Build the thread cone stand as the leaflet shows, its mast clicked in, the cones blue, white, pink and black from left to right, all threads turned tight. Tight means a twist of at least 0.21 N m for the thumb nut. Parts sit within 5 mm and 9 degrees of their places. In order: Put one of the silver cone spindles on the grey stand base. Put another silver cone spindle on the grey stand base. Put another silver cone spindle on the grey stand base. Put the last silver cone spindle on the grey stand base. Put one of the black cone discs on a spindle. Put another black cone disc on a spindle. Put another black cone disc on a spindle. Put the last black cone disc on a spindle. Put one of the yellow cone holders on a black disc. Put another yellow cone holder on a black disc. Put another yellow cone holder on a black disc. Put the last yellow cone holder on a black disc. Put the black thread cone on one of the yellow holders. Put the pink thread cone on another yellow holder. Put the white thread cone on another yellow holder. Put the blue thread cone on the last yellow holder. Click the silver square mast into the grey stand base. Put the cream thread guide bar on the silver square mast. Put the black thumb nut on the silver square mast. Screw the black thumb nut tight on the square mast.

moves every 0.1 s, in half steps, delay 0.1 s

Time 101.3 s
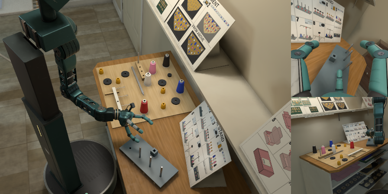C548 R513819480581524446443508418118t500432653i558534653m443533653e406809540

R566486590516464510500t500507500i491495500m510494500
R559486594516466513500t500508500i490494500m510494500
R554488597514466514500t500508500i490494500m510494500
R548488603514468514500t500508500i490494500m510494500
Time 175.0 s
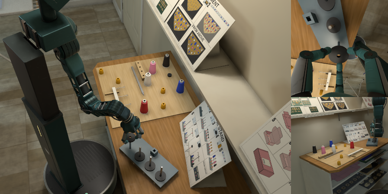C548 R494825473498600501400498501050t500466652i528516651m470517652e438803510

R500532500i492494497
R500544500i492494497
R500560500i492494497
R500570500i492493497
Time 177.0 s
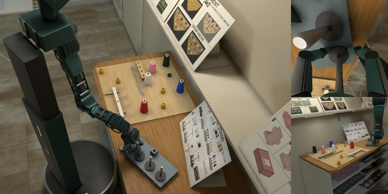C548 R494849472498600501400498501056t500464651i530518652m468519652e431807516

Rt500495501
Rm497502500
R500498500t500496501
R500482500i500500499m499500500
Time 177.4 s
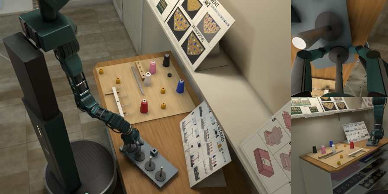C548 R494849472498600501400498501063t500461652i533519652m464521652e431807516

R501458501i499500500m501499500
R503430500t500501500i501500500
R501412501t500502500i500500501m502499500
R507404504500496500500t500508500i495497501m506496500
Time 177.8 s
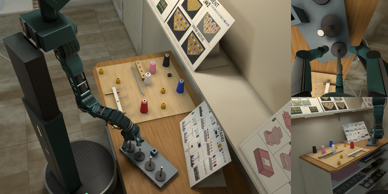C548 R494839472498600501400498501063t500459652i533519651m465520652e433806515

R520410514501490501500t500506500i498499501m504498500
R547438532501478501500t500504499i495497499m506497499
R570470549500468503500t500501500i499499500m501499500
R580490561499464501500t500504500i496498500m504498500
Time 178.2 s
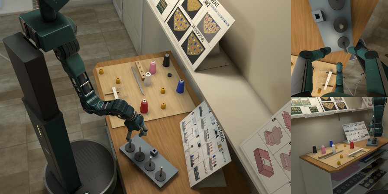C548 R503823478497600501401497486051t500466652i529517652m471517652e444801510

R581496568500462500500
R577498575501462499500t500504500i497498500m503498500
R573496580501462499500i496498499m504498499
R569494584500462497500i499499500m501499500
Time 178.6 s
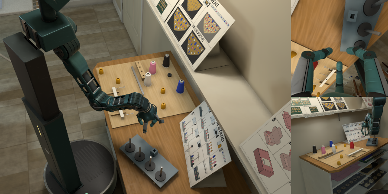C548 R519822494497600500408497460043t500470652i526515652m474515652e454798513

R566494587500462497500t500502500i498499500m503499500
R561496593501464499500t500505498i494496498m506496498
R555494598501464499500t500500501i501500501m499500501
R549492601501464499500t500498501
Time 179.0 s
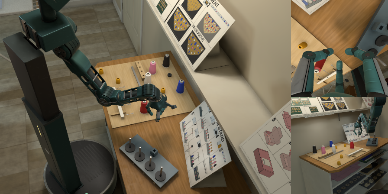C548 R532821513498600499422497437035t500473651i522513651m478513651e463793518

R544492604501464499500
R537492606501466499500
R534492608503466497500
R528490606503468497500
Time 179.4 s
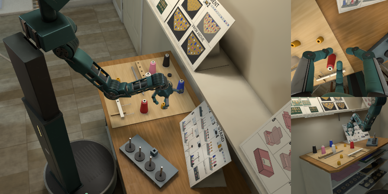C548 R539820532498600499438498421042t500471653i525515653m475515653e469790525

R520492600501470499500
R514492580501476499500
R509494556501482499500
R505498530
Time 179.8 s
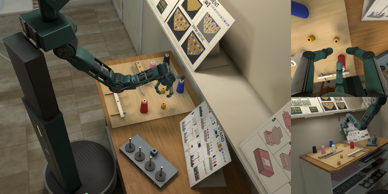C548 R543818551499600499455499411042t500471653i525515653m475515653e474786533

hold
hold
hold
hold
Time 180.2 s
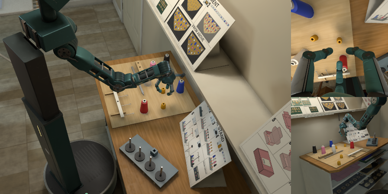C548 R544818553500600500457499410042t500471653i525515653m475515653e475785535

hold
R500508500e500510500
R500524500e500526500
R500542500e500540500
R500552500e497546500
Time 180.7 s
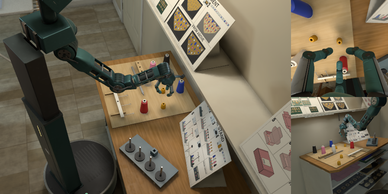C548 R544823553500600500457500410042t500471653i525515653m475515653e475790535

R500554500e497546500
R500550500e497546500
R500542500e500544500
R500530500e503542500
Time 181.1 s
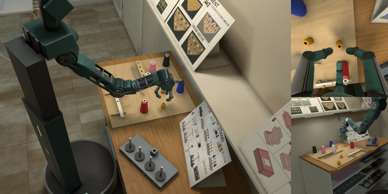C548 R544832553500600500457499410042t500471653i525515653m475515653e475797535

R500514500
hold
R500498500
hold
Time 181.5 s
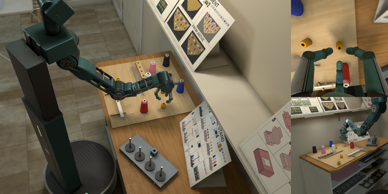C548 R544835553500600500457500410042t500471653i525515653m475515653e475802535

hold
R500514500
R500524500
R497530500
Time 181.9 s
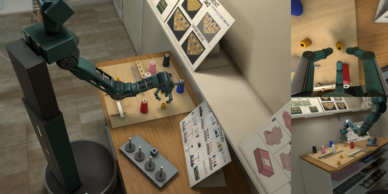C548 R544838553500600500457499410042t500471653i525515653m475515653e474803535

R499528501
R499520501
hold
R500500500
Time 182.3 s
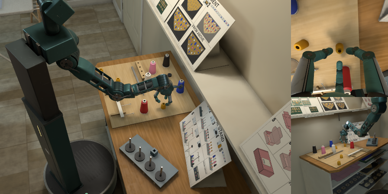C548 R543842553500600500457499410042t500471653i525515653m475515653e473804535

hold
R500500500
R500510500
R499524499
R499536499
R500540500
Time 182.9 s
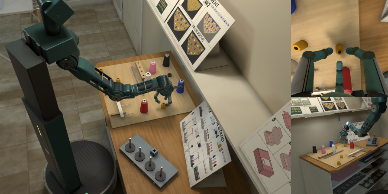C548 R543845553500600500457499410042t500471653i525515653m475515653e472805535

R500538500
R500528500
R500514500
hold
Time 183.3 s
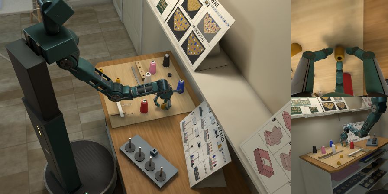C548 R543851553499600500457499410042t500471653i525515653m475515653e471805535

hold
R500500500t500503500i497498500m503498500
Rt500509500i492495500m508495500
Rt500502500i497499499m503498499
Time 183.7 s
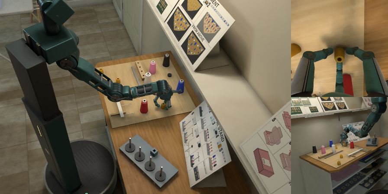C548 R543852553500600500457500410035t500475653i522513653m478513653e471806535

Rt500506498i492495497m508495497
Rt500504500i496498500m504498500
hold
Rt500501499i498499499m502499499
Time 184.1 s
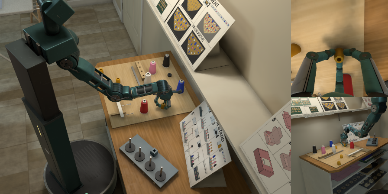C548 R543852553500600500457500410026t500479653i518510653m482510653e471806535

Rt500505497i492495495m509495495
Rt500511494i486492491m514492491
Ri486492492m514492492
R500496500
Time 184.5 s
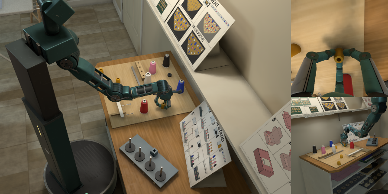C548 R543852553500600500457500410023t500479651i517510651m484510651e471806535

R500484500
R500466500
R500444500
R500428500
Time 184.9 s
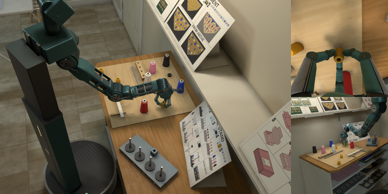C548 R543847553500600500457500410023t500479651i517510651m484510651e472805535

R500420500
R500420500
R500436500
R500454500
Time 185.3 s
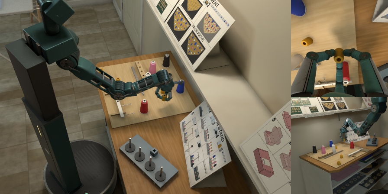C548 R543831553500600500457500410023t500479651i517510651m484510651e475802535

R500476500
hold
hold
hold
R505500483500506500500
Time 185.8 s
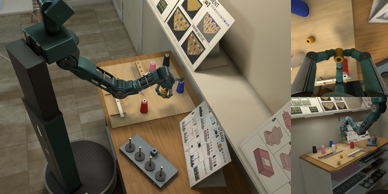C548 R543827553500600500457500410023t500479651i517510651m484510651e478799535

R514496463500514500500
R522494438501522501500
R529492419501530501500
R530490403500534500500
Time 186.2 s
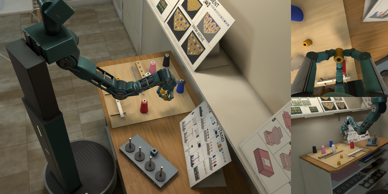C548 R547826544499600500447500415023t500479651i517510651m484510651e479797529

R527490398500536500500
R520490394500536500500
R517488394500536500500
R513488392499536501500
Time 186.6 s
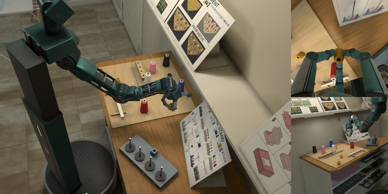C548 R552824523499600501427500432023t500479651i517510651m484510651e481794519

R511488391500536500500
R503490391500536500500
R499488390499536499500
R493488393499536499500
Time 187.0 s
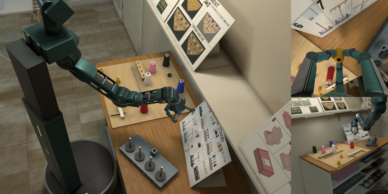C548 R554822503498600502413499450023t500479651i517510651m484510651e482790511

R492488391499534499500
R486488394499534499500
R482488393499534499500
R477488394499532499500
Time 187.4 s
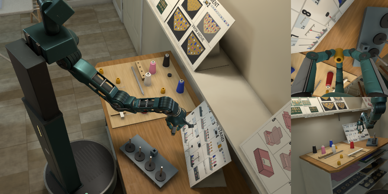C548 R552820480499600502404500474023t500479651i517510651m484510651e480787501

R472488394500532500500
R468486396499534499500
R465486399499532499500
R459486399499532499500
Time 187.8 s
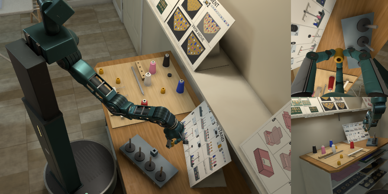C548 R545817455500600502400500501023t500479651i517510651m484510651e476782488

R456488402499532499500
R455494409499530499500
R459502421497524500500
R475520451497516500500
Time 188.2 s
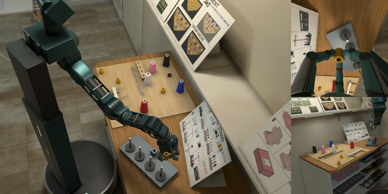C548 R537815435502600501403501522023t500479651i517510651m484510651e472778480

R491532483
R500528500
hold
hold
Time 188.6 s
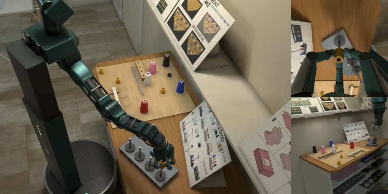C548 R535820431501600500404501527023t500479651i517510651m484510651e470780480

hold
R497512500
R497524500
R499528501
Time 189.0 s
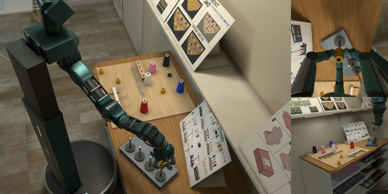C548 R534821431502600500404501527023t500479651i517510651m484510651e470780480

R500528500
R500546500
R500564500
R499574501
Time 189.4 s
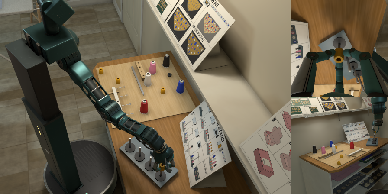C548 R534830431501600500404501527023t500479651i517510651m484510651e469783481

R501572501500500497500
R501558501
R500540500
R499520499
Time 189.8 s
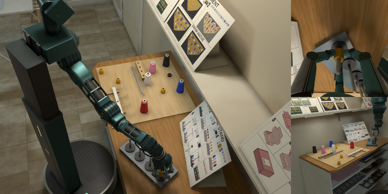C548 R534843431502600501404502527023t500479651i517510651m484510651e468784481

hold
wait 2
Rt500505498i494496497m507495497
Rt500499500i499500500m501500500
Ri501500500m499500500
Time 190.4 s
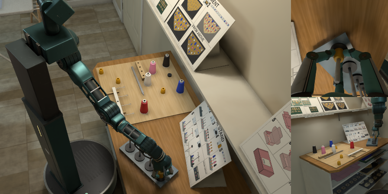C548 R534845431503600500404502527026t500478652i518510651m482510652e468785481

Rt500499500i501501500m499501500
Rt500498500i502501500m498501500
Rt500498500i502501500m498501500
Rt500497500i503502500m497502500
Ri504502500m496502500
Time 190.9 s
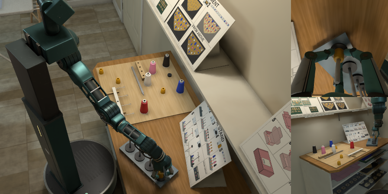C548 R534845431502600500404502527031t500475652i520512651m480511652e468785481

Rt500498501i504502501m496502501
Rt500498501
R500488500i502501501
R500468500t500499500m499501500
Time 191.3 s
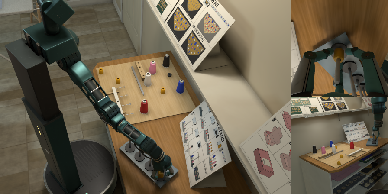C548 R534844431502600500404502527038t500473653i524514652m477513652e468785481

R501442501t500498500i502501500m498501500
R500420503
R503410517500496500500
R506412542499488499500
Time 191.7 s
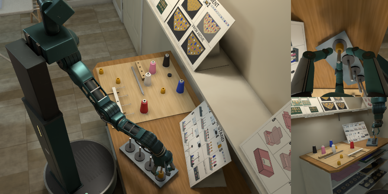C548 R534832432503600500404503527042t500471653i525514652m475514652e468784481

R509430571499482499500
R508454595497478497500
R506470609497474497500
R499476616496472499500
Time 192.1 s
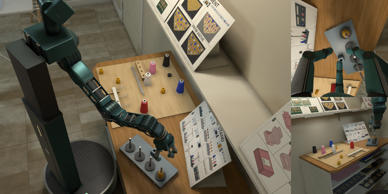C548 R536819447505600498401506514042t500471653i525515652m475515652e469789487

R500482615496470499500
R511494612497468500500
R527504610500464503500
R541514607500464506500
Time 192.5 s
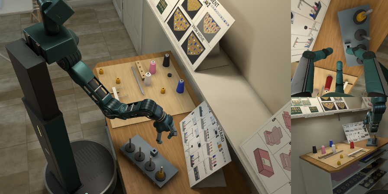C548 R538816473507600496401506488042t500471653i525515652m475515652e471798500

R548520605500464506500
R545520606499462504500
R538518607500462503500
R534518608500464503500
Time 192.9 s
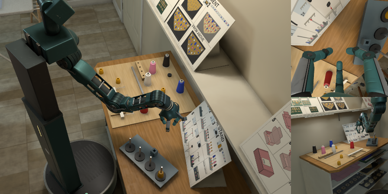C548 R548820495504600497407503462042t500471653i525515652m475515652e476797510

R528518609500464503500
R524520610500464503500
R520520611501464501500
R517518612501464501500
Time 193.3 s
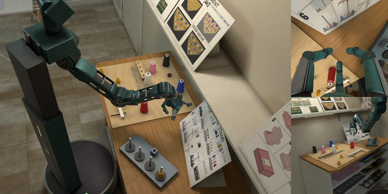C548 R552823515503600497418500442042t500471653i525515652m475515652e479796517

R508516612501464501500
R503518612500466503500
R499520613500466503500
R496518613501466501500
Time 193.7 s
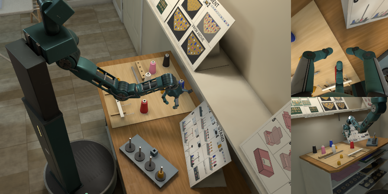C548 R554828542501600498438499421042t500471653i525515652m475515652e481795531

R489518612501464501500
R484518611501466501500
R479518611501466501500
R474518609501466501500
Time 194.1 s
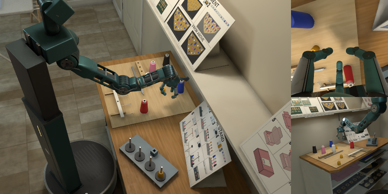C548 R551832565500600498460499408042t500471653i525515652m475515652e481794541

R472518606503466500500
R469522601503468500500
R474530578501476501500
R486540540501488501500
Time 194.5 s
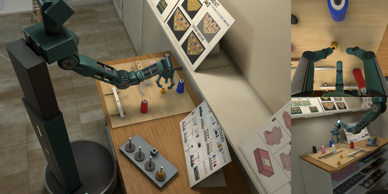C548 R545836584500600499479499402042t500471653i525515652m475515652e480794549

R497536511
hold
hold
R499500499
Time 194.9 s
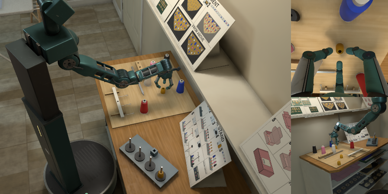C548 R545841587500600500482500402042t500471653i525515652m475515652e479795551

hold
R499508499
R500518497
R499530496
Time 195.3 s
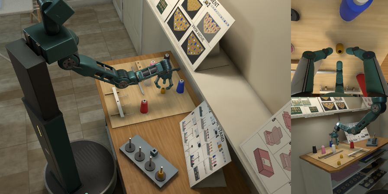C548 R544843586500600500482500402042t500471653i525515652m475515652e479795551

R499540499
R500542500
R500532500
R500520500
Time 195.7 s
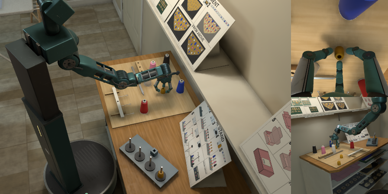C548 R544851586500600500482500402042t500471653i525515652m475515652e478796551

hold
hold
hold
Rt500506500i496497500m505497500
Rt500512500i491495500m510494500
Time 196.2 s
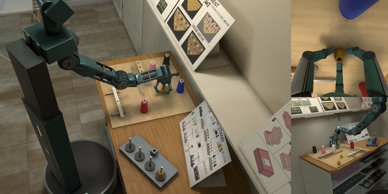C548 R544852586500600500482500402042t500471653i525515652m475514652e478797551

Rt500503499i497498499m503498499
R500500500t500507497i491495496m509495496
Rt500511495i486492493m514492493
Rt500514495i484491493m516491493
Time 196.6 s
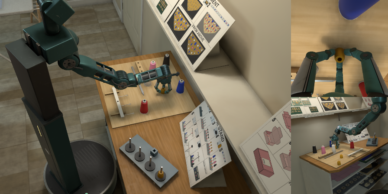C548 R544852586500600500482500402026t500478652i519511651m482511651e478797551

R500492500
R500476500
R500454500
R500434500
